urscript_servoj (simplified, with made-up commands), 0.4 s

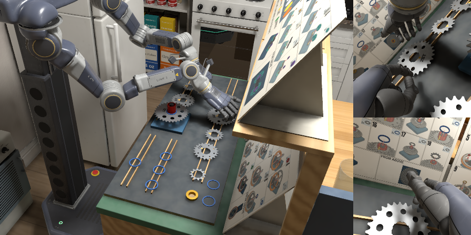R joints -32 42 -2 57 -21 -62 59, 625 90 48, 12 27 -96, 96 -27 5, 0, tips 62 98 78, 23 83 107, 5 87 113, -14 87 110, -33 78 96. L joints 63 41 -83 100 38 -63 10, 506 175 49, 1 -6 -100, -94 35 -3, 0, tips 33 -78 95, 29 -110 121, 5 -40 64, -10 -37 59, -22 -37 55. Torso joints 662. Base. Camera 780 -1077 899, -23 76 -61, 95 30 3
right: servoj([-0.5542, 0.7410, -0.0376, 0.9973, -0.3602, -1.0892, 1.0238])
right: rq_move(255)
right: set_thumb([0.062, 0.098, 0.078])
right: set_index([0.023, 0.083, 0.107])
right: set_middle([0.005, 0.087, 0.113])
right: set_ring([-0.014, 0.087, 0.110])
right: set_little([-0.033, 0.078, 0.096])
left: servoj([1.0939, 0.7114, -1.4525, 1.7518, 0.6585, -1.1058, 0.1762])
left: rq_move(255)
left: set_thumb([0.033, -0.078, 0.095])
left: set_index([0.029, -0.110, 0.121])
left: set_middle([0.005, -0.040, 0.064])
left: set_ring([-0.010, -0.037, 0.059])
left: set_little([-0.022, -0.037, 0.055])
set_torso([0.662])
set_base([0.000, 0.000, 0.0000])

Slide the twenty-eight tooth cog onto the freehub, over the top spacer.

right: servoj([-0.5484, 0.7615, -0.0368, 0.9549, -0.3600, -1.0664, 1.0253])
right: set_thumb([0.064, 0.096, 0.080])
right: set_index([0.023, 0.080, 0.105])
right: set_middle([0.005, 0.084, 0.111])
right: set_ring([-0.014, 0.078, 0.106])
right: set_little([-0.032, 0.069, 0.091])
left: servoj([1.0935, 0.7116, -1.4522, 1.7508, 0.6589, -1.1053, 0.1759])
left: set_middle([0.005, -0.041, 0.064])
